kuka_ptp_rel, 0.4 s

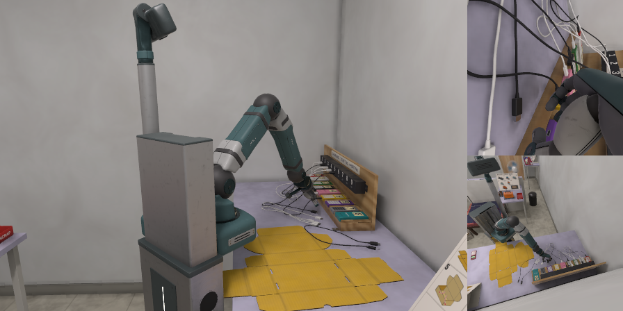R joints -3 43 108 -20 -50, 680 17 48, 38 -44 -81, 76 65 0, 17, tips 17 24 106, 17 70 108, 7 43 74. Torso joints 590. Base. Camera -574 -739 580, 68 71 -20, 72 -70 -3

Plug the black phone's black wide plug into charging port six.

PTP_REL {A1 -0.63, A2 5.55, A3 -4.96, A4 1.99, A5 4.45}
GRIP(17.5)
